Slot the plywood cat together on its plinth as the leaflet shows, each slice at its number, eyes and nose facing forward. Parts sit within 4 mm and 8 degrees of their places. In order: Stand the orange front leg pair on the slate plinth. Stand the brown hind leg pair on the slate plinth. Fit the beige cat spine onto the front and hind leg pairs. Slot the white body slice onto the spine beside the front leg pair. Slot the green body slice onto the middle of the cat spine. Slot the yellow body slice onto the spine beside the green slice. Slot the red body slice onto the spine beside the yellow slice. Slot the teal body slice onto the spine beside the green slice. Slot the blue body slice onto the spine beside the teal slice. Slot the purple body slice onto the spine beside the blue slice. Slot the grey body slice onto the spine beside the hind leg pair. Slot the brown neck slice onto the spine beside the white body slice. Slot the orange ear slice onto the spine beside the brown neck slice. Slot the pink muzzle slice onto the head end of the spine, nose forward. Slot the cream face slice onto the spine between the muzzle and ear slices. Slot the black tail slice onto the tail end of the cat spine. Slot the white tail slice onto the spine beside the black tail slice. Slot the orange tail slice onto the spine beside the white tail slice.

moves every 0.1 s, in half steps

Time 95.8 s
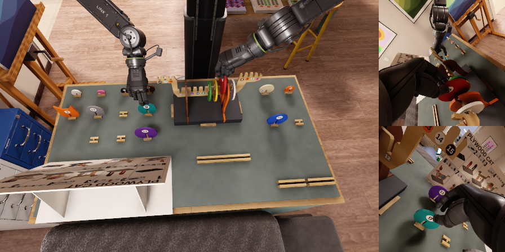C563 R462651353501599485506485401014t513526605i520553605m505553605r492533556l482533550e409577427 L529623358491600497599509509001t512468605i519454605m506454606r491464547l482465543e615554395

L501512503
L501512503
L501512503
L499512502
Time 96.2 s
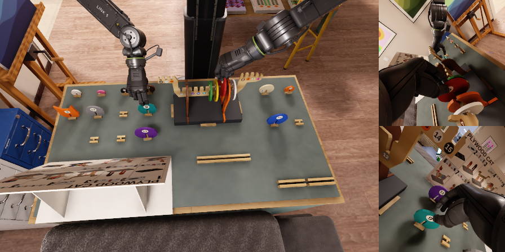C563 R462651353501599485506485401014t513526605i520553605m505553605r492533556l482533550e409577427 L529625358491600497599509509001t512468605i519453605m505454606r491464547l482465543e615556395

L499512502
L501512503
L501512503
L501512503
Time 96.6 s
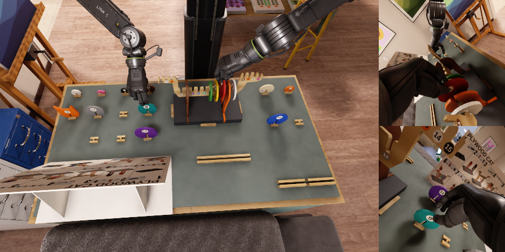C563 R462651353501599485506485401014t513526605i520553605m505553605r492533556l482533550e409577427 L529628358491600497599509509001t512468605i519453605m505454606r491464547l482465543e615557395

L501512503
L501498503
hold
hold
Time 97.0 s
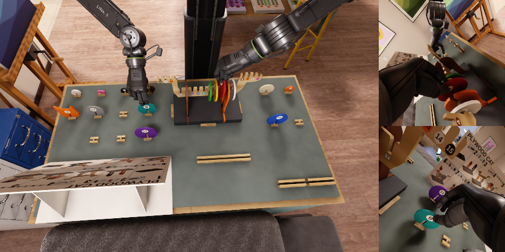C563 R462651353501599485506485401014t513526605i520553605m505553605r492533556l482533550e409577427 L529628358491600497599509509001t513468605i519453605m505454605r491464547l482465543e614558395

hold
Lt501486495m500506497
hold
hold
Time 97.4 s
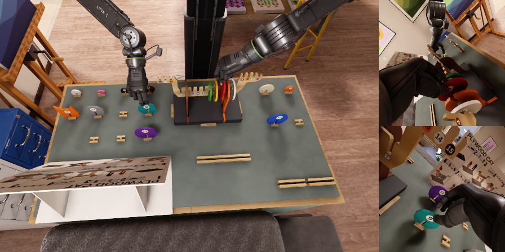C563 R462651353501599485506485401014t513526605i520553605m505553605r492533556l482533550e409577427 L529628358491600497599509509001t512468605i519453605m505454605r491464547l482465543e615558395

L501498503500502496500
L501498503499506491500
L499496502498510488500
L499494502498512488500
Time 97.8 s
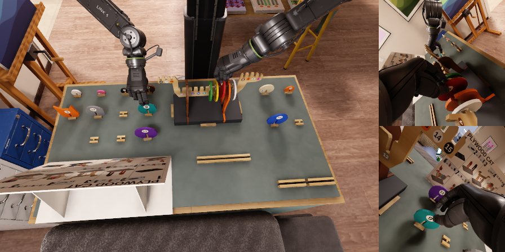C563 R462651353501599485506485401014t513526605i520553605m505553605r492533556l482533550e409577427 L529628358496600497600504505001t512468605i519453605m505454605r491464547l482465543e613557394

L499498502499510491500
L501504503
L501510503
L501512503
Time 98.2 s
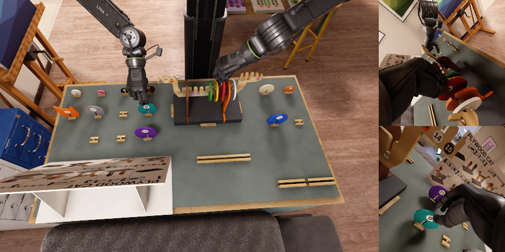C563 R462651353501599485506485401014t513526605i520553605m505553605r492533556l482533550e409577427 L529628357499600496600501501001t512468605i519453605m505454605r491464547l482465543e611556393

L501498503
hold
L502498501
hold
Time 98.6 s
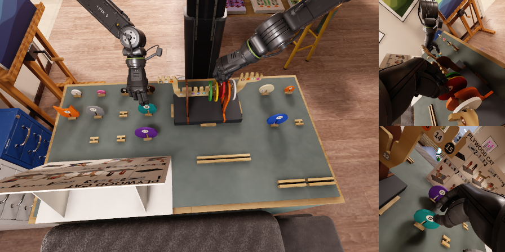C563 R462651353501599485506485401014t513526605i520553605m505553605r492533556l482533550e409577427 L529628357499600497600501501001t512468605i519453605m505454605r491464547l482465543e611556393

hold
hold
hold
L501498503501500496500
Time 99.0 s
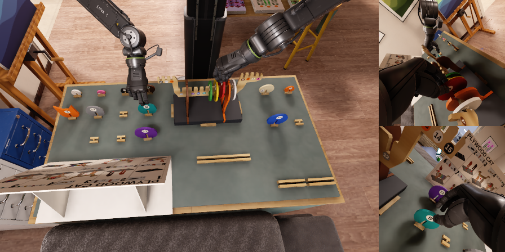C563 R462651353501599485506485401014t513526605i520553605m505553605r492533556l482533550e409577427 L529628358499600497600501501001t512468605i519453605m505454605r491464547l482465543e611556393

L501496503501498492500
L501498503502498490500
L501502503
L501508503
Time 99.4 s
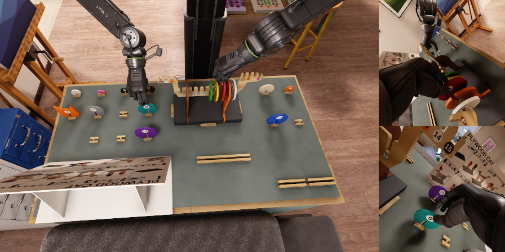C563 R462651353501599485506485401014t513526605i520553605m505553605r492533556l482533550e409577427 L529628357504600498600496502001t512468605i519453605m505454605r491464547l482465543e610555392

L503512503
L503512503
L501512503
L501512503
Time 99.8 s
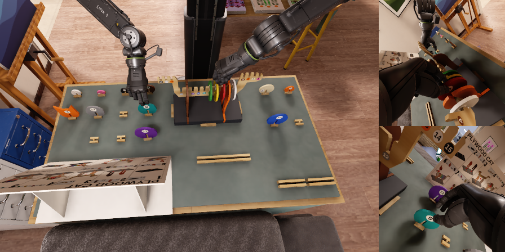C563 R462651353501599485506485401014t513526605i520553605m505553605r492533556l482533550e409577427 L530631358504600498600496502001t512468605i519453605m505454605r491464547l482465543e609556392

L501512503
L501512503
L501512503
L501508503
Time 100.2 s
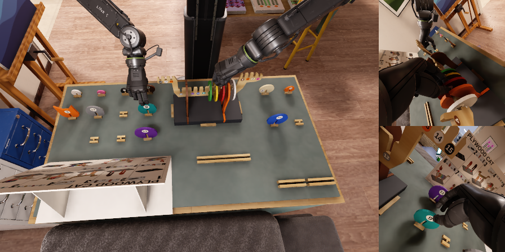C563 R462651353501599485506485401014t513526605i520553605m505553605r492533556l482533550e409577427 L530633357504600498600496502001t512468605i519453605m505454605r491464547l482465543e609558392

Lt501486495i499507497m500505498
L501498503
hold
hold
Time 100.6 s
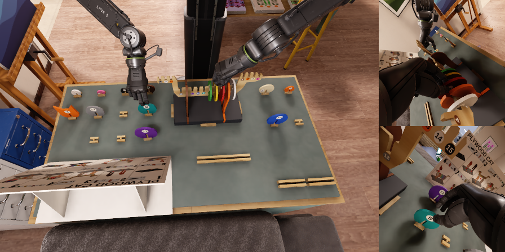C563 R462651353501599485506485401014t513526605i520553605m505553605r492533556l482533550e409577427 L530633357504600498600496502001t512468605i520453605m505454605r491464547l482465543e609558392

hold
hold
hold
R500508500 Lt500492497i499504498m500503499
